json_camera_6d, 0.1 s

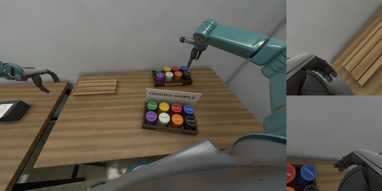R 315 -217 611, 0 62 78, 64 -60 48, 96, tips 15 -12 123, 21 104 125, 4 106 125. L -500 -56 522, 0 62 78, -4 78 -62, 65, tips 15 -7 125, 22 -87 125, 4 -86 125. Base. Head -20 51. Camera 517, 0 -62 -78
{"right": {"position": [0.315, -0.217, 0.611], "rotation": [-0.768, -0.501, 0.398, 0.640, -0.602, 0.477], "gripper": 0.096, "thumb": [0.015, -0.012, 0.123], "index": [0.021, 0.104, 0.125], "middle": [0.004, 0.106, 0.125]}, "left": {"position": [-0.500, -0.056, 0.522], "rotation": [0.999, 0.028, -0.028, -0.039, 0.781, -0.623], "gripper": 0.065, "thumb": [0.015, -0.007, 0.125], "index": [0.022, -0.087, 0.125], "middle": [0.004, -0.086, 0.125]}, "base": [0.000, 0.000, 0.000], "head": [-0.352, 0.898]}

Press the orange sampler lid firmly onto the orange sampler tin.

{"right": {"position": [0.301, -0.210, 0.619], "rotation": [-0.768, -0.501, 0.398, 0.640, -0.602, 0.477], "gripper": 0.085, "thumb": [0.015, 0.002, 0.125], "index": [0.021, 0.096, 0.126], "middle": [0.004, 0.098, 0.125]}, "left": {"position": [-0.499, -0.056, 0.522], "rotation": [0.999, 0.028, -0.027, -0.039, 0.781, -0.623], "gripper": 0.065, "thumb": [0.015, -0.007, 0.125], "index": [0.022, -0.087, 0.125], "middle": [0.004, -0.086, 0.125]}, "base": [0.000, 0.000, 0.000], "head": [-0.352, 0.898]}
